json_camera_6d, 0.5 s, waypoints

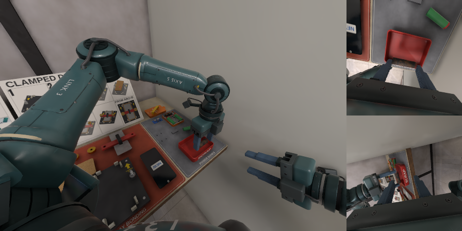R 239 144 352, -54 -7 84, 27 93 25, 50. L 112 98 431, 0 81 58, 79 -35 49, 64. Base. Head 25 36. Camera 395, 0 -81 -58
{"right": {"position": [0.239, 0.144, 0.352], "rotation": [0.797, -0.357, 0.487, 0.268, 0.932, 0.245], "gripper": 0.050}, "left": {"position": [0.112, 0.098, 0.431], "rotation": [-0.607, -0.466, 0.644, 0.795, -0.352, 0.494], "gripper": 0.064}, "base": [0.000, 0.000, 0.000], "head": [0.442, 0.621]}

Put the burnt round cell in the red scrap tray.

{"right": {"position": [0.239, 0.144, 0.353], "rotation": [0.804, -0.349, 0.482, 0.265, 0.935, 0.234], "gripper": 0.050}, "left": {"position": [0.108, 0.119, 0.451], "rotation": [-0.607, -0.466, 0.644, 0.795, -0.352, 0.495], "gripper": 0.052}, "base": [0.000, 0.000, 0.000], "head": [0.440, 0.620]}
